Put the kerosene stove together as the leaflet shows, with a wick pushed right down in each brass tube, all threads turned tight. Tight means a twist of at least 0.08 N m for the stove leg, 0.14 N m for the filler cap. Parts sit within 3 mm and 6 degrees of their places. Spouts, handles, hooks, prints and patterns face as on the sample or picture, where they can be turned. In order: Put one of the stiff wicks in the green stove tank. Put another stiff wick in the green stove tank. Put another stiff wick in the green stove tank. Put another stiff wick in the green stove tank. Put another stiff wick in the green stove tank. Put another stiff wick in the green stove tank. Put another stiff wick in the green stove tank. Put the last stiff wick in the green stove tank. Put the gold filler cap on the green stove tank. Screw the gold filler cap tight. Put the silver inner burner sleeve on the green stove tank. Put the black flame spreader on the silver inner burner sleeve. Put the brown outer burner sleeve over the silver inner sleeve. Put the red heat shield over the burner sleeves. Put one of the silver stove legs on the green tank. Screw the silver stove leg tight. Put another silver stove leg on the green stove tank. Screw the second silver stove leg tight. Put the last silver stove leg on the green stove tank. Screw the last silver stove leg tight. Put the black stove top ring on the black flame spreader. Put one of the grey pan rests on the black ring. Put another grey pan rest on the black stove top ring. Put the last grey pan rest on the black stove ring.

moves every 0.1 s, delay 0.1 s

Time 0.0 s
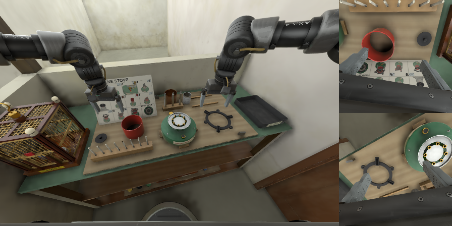C545 R555597353500600500400500499110e599514312 L426604350500600500400500498110e389518304 E500545

hold
B500500497
B500500490
B500500479
R502500500 B500500468
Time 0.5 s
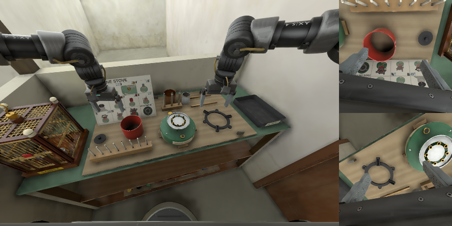C545 R555597353500600500400500499110e599514312 L426605350500600500400500498110e390518304 E500545

L503499500 B500500457
R503500499 B500500448
B500500440
L501500500 B500500432
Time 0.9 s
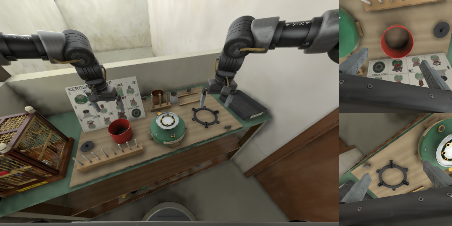C546 R555597353500600500400500499110e599514312 L427604350500600500400500498110e389518304 E500545

B500500426
R501500500 B500500422
R501500500 B500500417
B500500415
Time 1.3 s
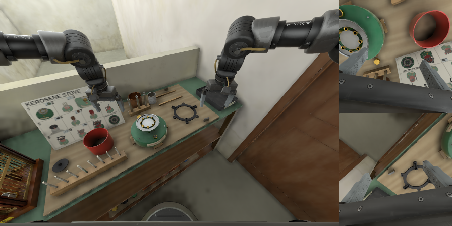C546 R555597353500600500400500499110e600514312 L427605350500600500400500498110e390518304 E500545

L501499500 B500500415
B500500415
B500500418
B500500421
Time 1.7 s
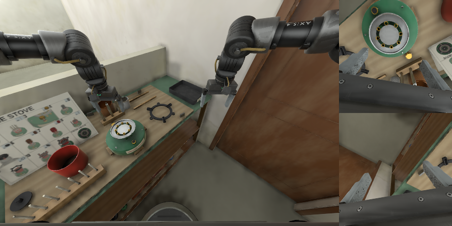C546 R555597353500600500400500499110e599514312 L427604350500600500400500498110e390518304 E500545

B500500427
B500500433
L499500499 B500500439
B500500447
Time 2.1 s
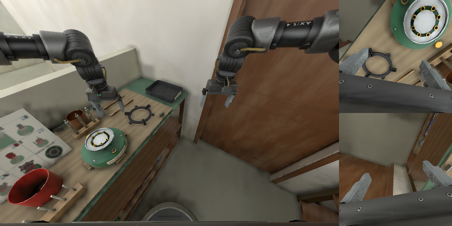C545 R555597353500600500400500499110e597514314 L427604350500600500400500498110e388518302 E500545

L499500499 B500500457
L498500499 B500500467
R498500500 B500500478
B500500489
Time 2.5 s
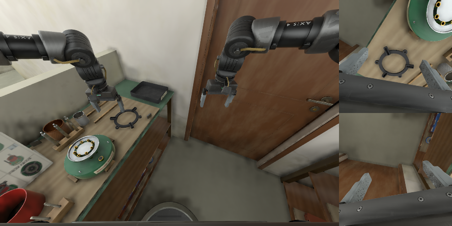C545 R555597353500600500400500499110e599514312 L426604350500600500400500498110e389519303 E500545

R497499500 L498500499 B505500498
R498499500 B515500501
B530500501
B543500501
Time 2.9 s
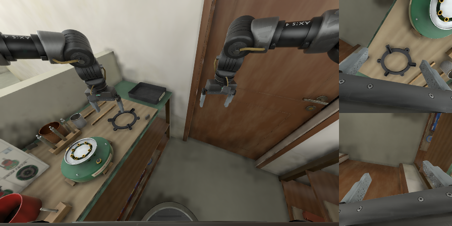C545 R555596353500600501400500499110e599514312 L426604350500600501400500498110e389519303 E500545

L501503506 B554500501
B560500501
B563500500
B563500501
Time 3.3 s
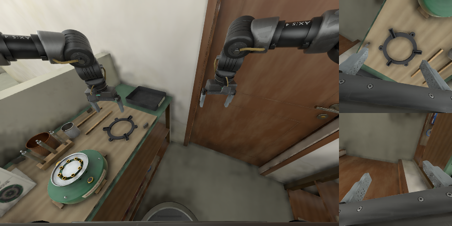C546 R555597353500600500400500499110e599514308 L426605350500600500400500498110e389519300 E500545

B558500501
B548500501
B537500500
B524500500
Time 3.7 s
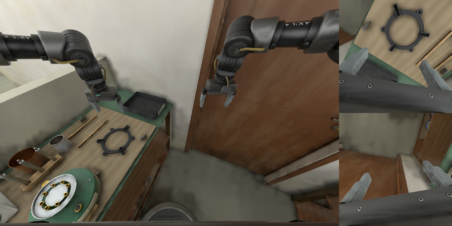C546 R555597352500600499400500499110e599514310 L426605349500600499400500498110e389518302 E500545

hold
B502500504
B499500512
B499500521
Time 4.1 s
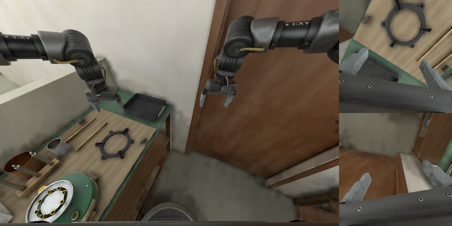C545 R554597353500600500400500499110e599514312 L426604350500600500400500498110e389519305 E500545

R498501502 L498501501 B500500530
B500500538
B500500546
R499499499 L499500499 B500500553
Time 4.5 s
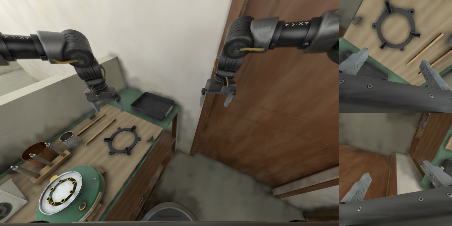C546 R554597353500600500400500499110e599514312 L426605349500600500400500498110e389518303 E500545

L499499498 B500500559
B500500566
B500500571
R499500500 B500500577
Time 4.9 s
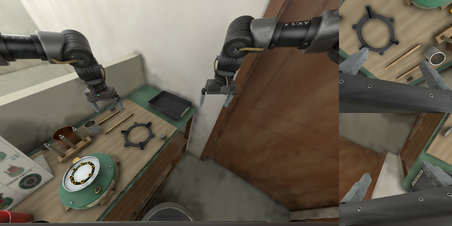C546 R554597353500600500400500499110e601514309 L426605350500600500400500498110e391519306 E500545

L499500499 B500500580
R499499499 B500500584
R499499499 B500500585
B500500587
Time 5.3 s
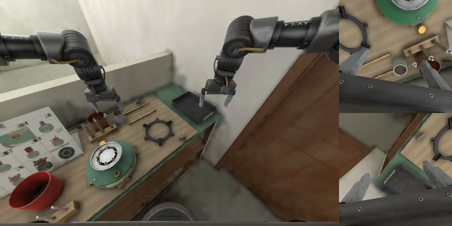C545 R554597353500600500400500499110e599514312 L426605349500600500400500498110e389519303 E500545

R500500500 B500500589
B500500589
B500500587
B500500585
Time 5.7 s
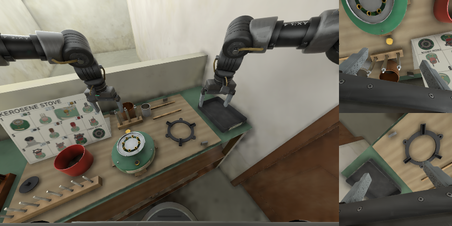C546 R554597353500600500400500499110e599514312 L426605349500600500400500498110e389519303 E500545

B500500585
B500500580
B500500577
B500500571
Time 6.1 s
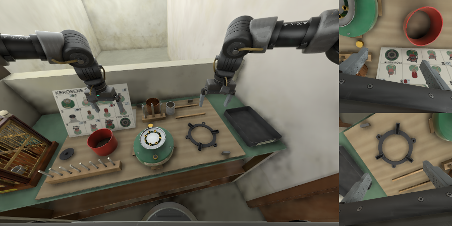C546 R554597353500600500400500499110e599514312 L426605349500600500400500498110e389519303 E500545

R501500499 B500500566
B500500559
B500500553
B500500546
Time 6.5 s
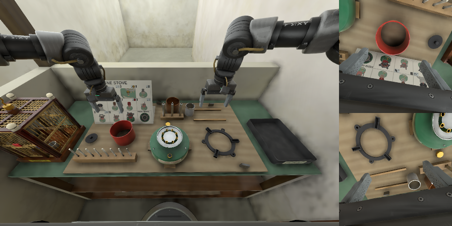C545 R554597353500600500400500499110e600514311 L426605350500600500400500498110e390519305 E500545

R501500500 L501500500 B500500538
B500500530
R502500499 B500500522
L502499500 B500500513
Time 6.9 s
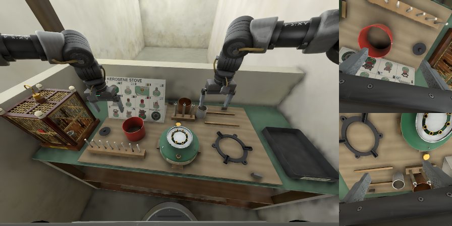C545 R554597353500600500400500499110e599514312 L426605350500600500400500498110e389519304 E500545

R502500499 L502499501
hold
hold
hold
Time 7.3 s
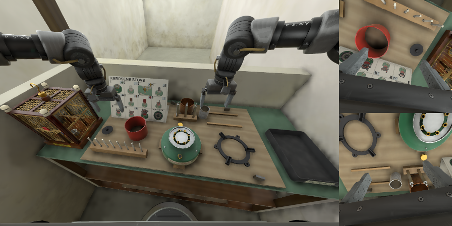C545 R554597353500600500400500499110e599514312 L426604350500600500400500498110e389519304 E500545

hold
R504500495500499500500e504495495 L503502497500503500460
R511500488500497500500e511490489 L508505493500507500460
R523499477500494500500e525490482 L517511486500514500460
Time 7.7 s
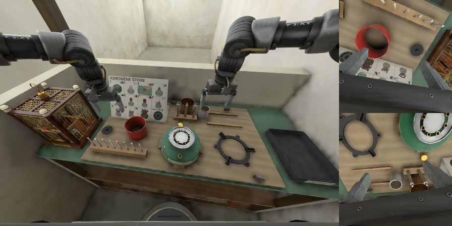C546 R556597351500600500400500497110e601512310 L428605349500600500400500502101e390519303 E500545

R534499466500491500500e539494476 L526516479500521500460
R545500455500488500500e551498467 L535523471500528500460
R551500449500486500500e557501459 L542527466500534500460
R552500448500486500500e557504455 L546531462500538500462
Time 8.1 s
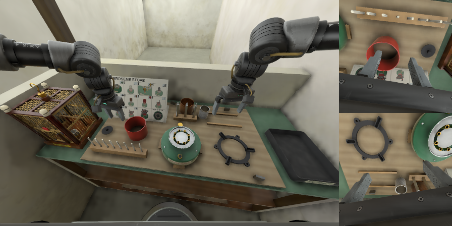C545 R572597336500600500402500482110e619511299 L439614339500600500407500536043e393521307 E500545

R547500452500487500500e550506456 L545530462500538500500
R539500460499489500500 L541528465500535499500
R531500469499491500500 L535525470500530499500
R521500479499494499500 L527520477500524499500
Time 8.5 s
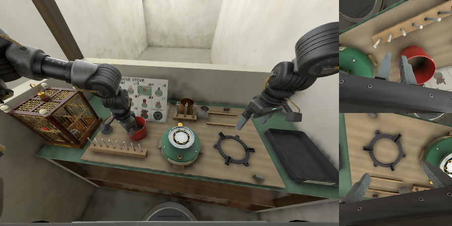C545 R588597319499600501406499467110e635514284 L457626325500600500436500577019e403526315 E500545

R513500487 L521516482499519500500
R506500494500498499500 L515511487499513500500
L510507492500508500500
hold
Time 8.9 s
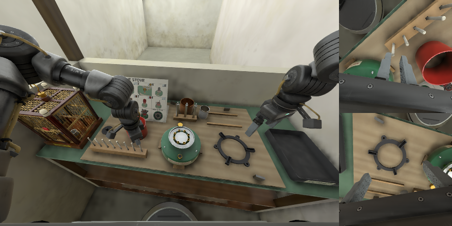C545 R591597317500600501407500464110e639516280 L462630321500600500449500586019e410529318 E500545

hold
L500500500
hold
hold
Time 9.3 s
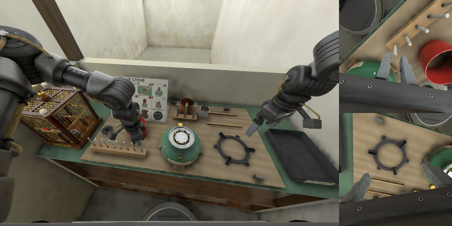C545 R591597317500600501407500464110e639516280 L463630321500600500450500586019e411529318 E500545

L500507500
L499514500500501500500
L499518499
L499515500499500499480
L500509500
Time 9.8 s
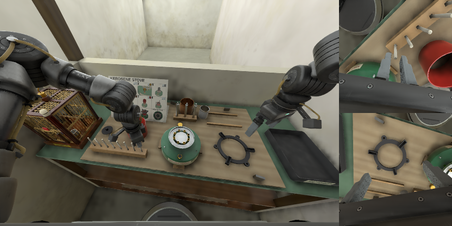C545 R591597317500600501407500464110e639516280 L463635320500600500450500587019e411534320 E500545

L500503500500500500500
Le503497500
L500500499
hold
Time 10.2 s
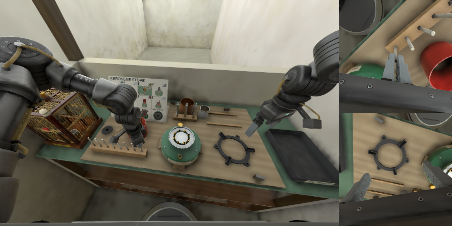C545 R591597317500600501407500464110e639516280 L463636320500600500450500587005e411534320 E500545

L500499500
L500493500
L500485500
L501470500
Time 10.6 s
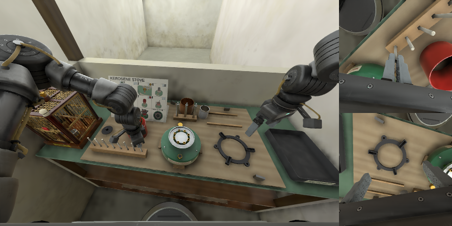C546 R591597317500600500407500464110e639515280 L463635320500600500450500587005e411532319 E500545

L503459501
L513455503e507464489
L526460506e521468493
L544465510e539474498
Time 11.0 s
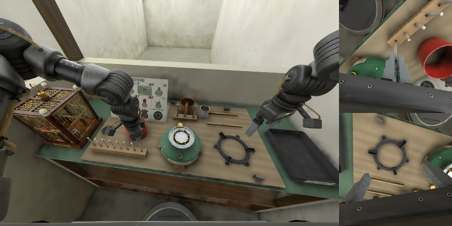C545 R591597317500600501407501464110e639516280 L467618322500600500450500587005e414520316 E500545

L558469514e551480501
R501500500 L568471516e560484500
L571473517e564488498
L572478517e568493495
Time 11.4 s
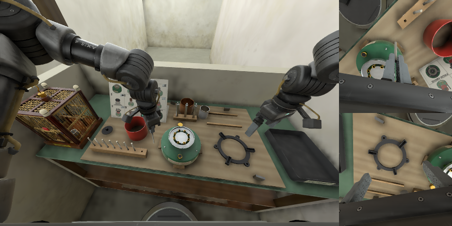C546 R591597317500600500407500464110e639515280 L491606328500600499450500587005e435513315 E500545

L572484517e569498493
L568490517e568503490
L561494515e562506488
L549501512
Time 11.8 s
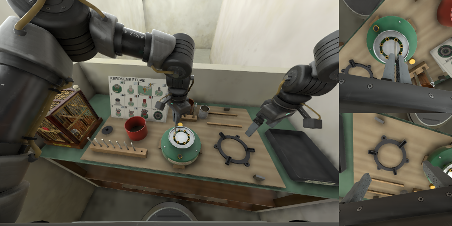C545 R591597317500600501407500464110e639515280 L514602334500600499450501587005e461514312 E500545

L536508509
L520512506
L508512503
L501508501
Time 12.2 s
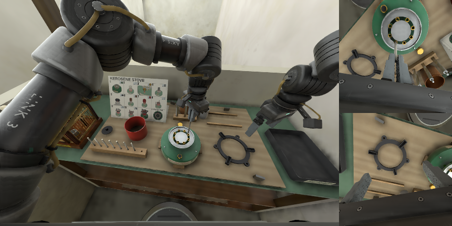C545 R591597317500600501407500464110e638515280 L527604337500600500450500587005e472518311 E500545

L499504500
hold
hold
L500504500
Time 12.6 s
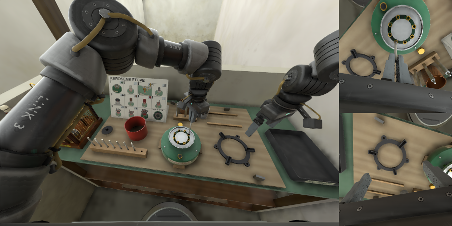C545 R591597317500600501407500464110e639515280 L527606337500600500450500587005e472519311 E500545

L500510501
L500516501
L499520501
L499529500
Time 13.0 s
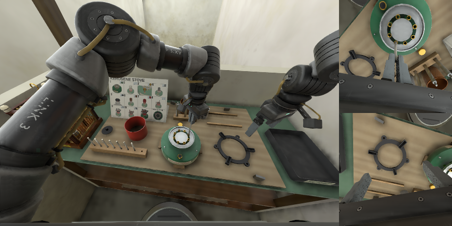C545 R591597317500600501407500464110e639515280 L527611337500600500450500587005e472522312 E500545

L499539500
L499546500e504528509
L499547500e504529508
L499540500e504525506
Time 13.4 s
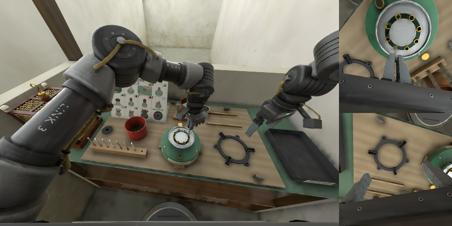C545 R591597317500600501407500464110e639516280 L527626337500600500450500587005e474531316 E500545

L500532499
L500523499
L500517500
L499511500
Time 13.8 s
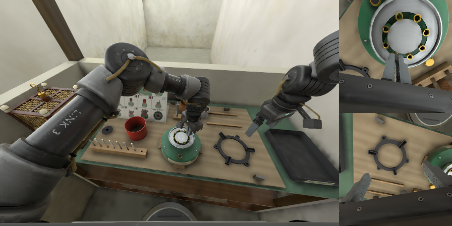C545 R591597317500600501407500464110e639516280 L527635337500600500450500587006e475538317 E500545

hold
hold
hold
L500506500499500500514
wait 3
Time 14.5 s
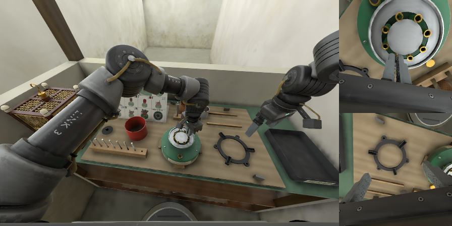C545 R591597317500600501407500464110e639516281 L527635338501600500450500587005e474538317 E500545

hold
hold
L500505500
hold
L499497499
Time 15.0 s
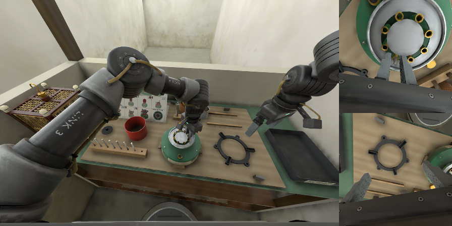C546 R591597317500600500407500464110e639515280 L527636337500600499450501587019e474539317 E500545

L499492499
L499486500
L496476500
L490471499
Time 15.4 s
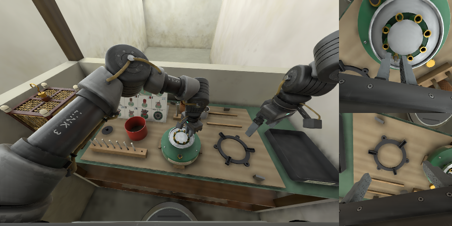C545 R591597317500600501407500464110e639516280 L527633337501600499450501587019e473536317 E500545

L477475495
L463486493e463481507
L445497490e448485511
L433503488e438489511
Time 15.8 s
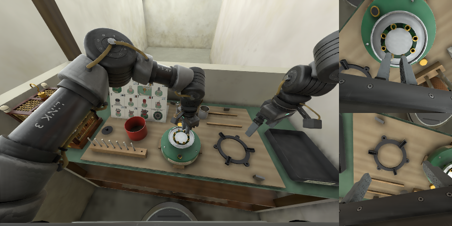C545 R591597317500600501407500464110e639516280 L514625335500600500450500587019e460528319 E500545

L425506486e430494510
L425506486e431496505
L424506485e430497500
L425506485e432497495
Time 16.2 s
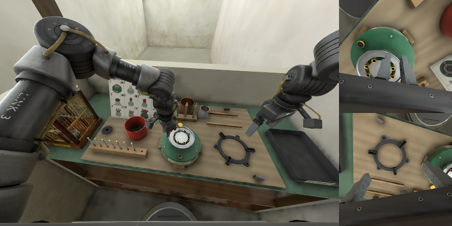C546 R591597317500600500407500464110e639516280 L490627330501600500450501587019e433526321 E500545

L429506486
L435505488500499501500
L447504490
L458503492
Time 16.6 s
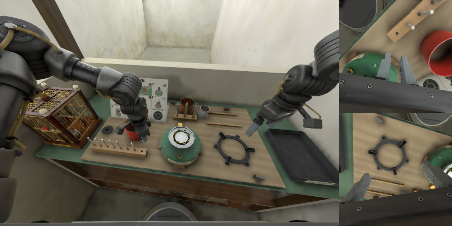C545 R591597317500600501407500464110e639515280 L463629324501600500450500586019e410526317 E500545

L472502495
L483501497
L492500498
L497500499
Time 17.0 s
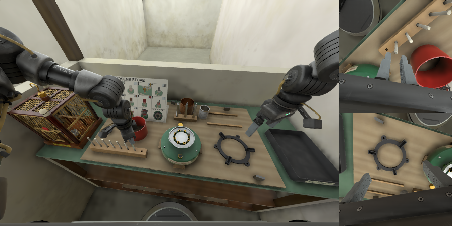C545 R591597317500600501407500464110e639515280 L453629322500600500449500586019e402527314 E500545

hold
hold
L500507500
L500514500500501500500
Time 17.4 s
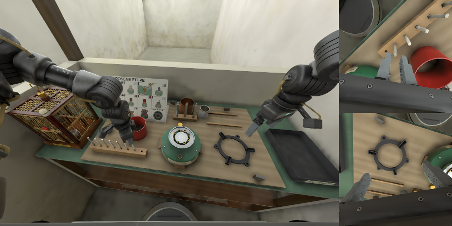C545 R591597317500600501407500464110e639515280 L453630322500600500449500586019e402527314 E500545

L500518499
L501515499500500500480e504509505
L500509500
L500504500500500500500
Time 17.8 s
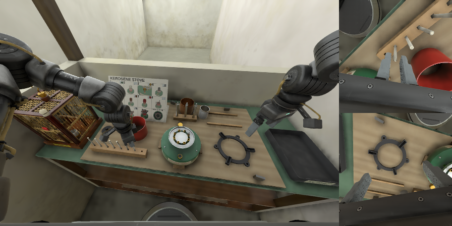C546 R591597317500600501407500464110e639515280 L453636322500600500450500587010e403531316 E500545

hold
hold
hold
L500499500
L500494500
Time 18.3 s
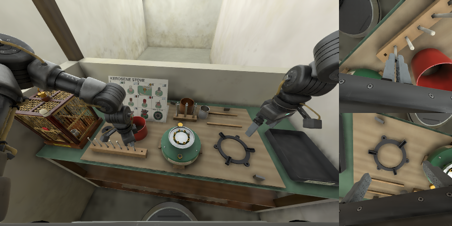C545 R591597317500600500407500464110e639516280 L453636322500600500450500587005e403531316 E500545

L500486499
L500473499
L502462500
L510458501e505466488
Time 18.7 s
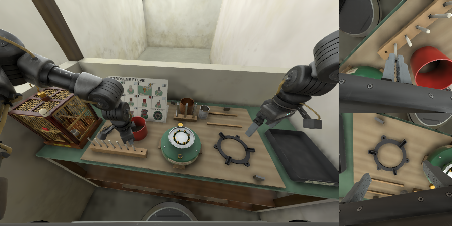C545 R591597317500600500407500464110e639516280 L453625322500600500450500587005e402525313 E500545

L521461502
L538469503
L553474505
L564477506
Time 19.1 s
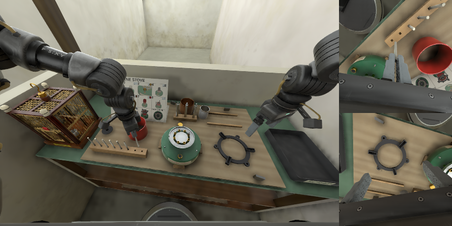C545 R591597317500600501407500464110e639515280 L469613323500600500450500587005e413515313 E500545

L569477507e562486504
L571478506e564487501
L571479506e564490498
L571483506e565495496
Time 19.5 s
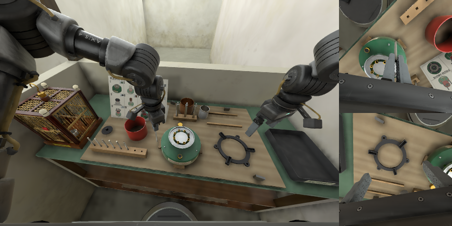C545 R591597317500600501407500464110e639515280 L492606326499600499450500587005e437510314 E500545

L570487506e564500493
L565491506e561503490
L557495505e554505489
L544502504
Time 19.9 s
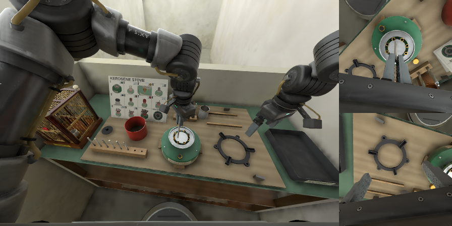C546 R591597317500600500407500464110e638515280 L517601328499600499450500587005e460510311 E500545

L531509503
L517513502
L507511502
L501507501
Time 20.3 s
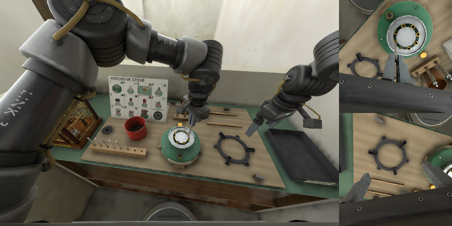C546 R591597317500600500407500464110e639515280 L526606330500600500450500587005e469515310 E500545

hold
hold
hold
hold
L500505500
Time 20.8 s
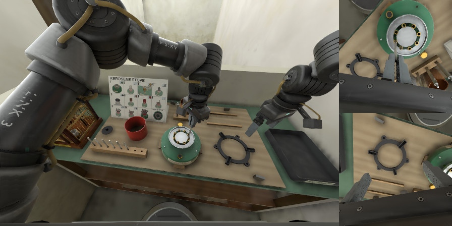C545 R591597317500600501407500464110e639516280 L526606330500600500450500587005e469515310 E500545

L500510499
L500516499
L500519500
L500529500
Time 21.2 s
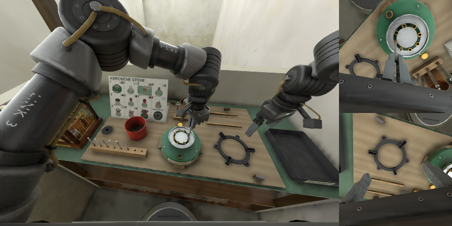C545 R591597317500600501407500464110e639516280 L526610330500600500450500587005e470519312 E500545

L500539500
L499547499e506528509
L499547500
L499540500
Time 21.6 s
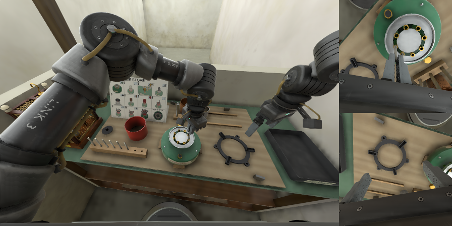C545 R591597317500600501407500464110e639516280 L526624330500600500450500587005e472528315 E500545

L500532499
L500524499
L499517500e501516504
L499511500e498512504
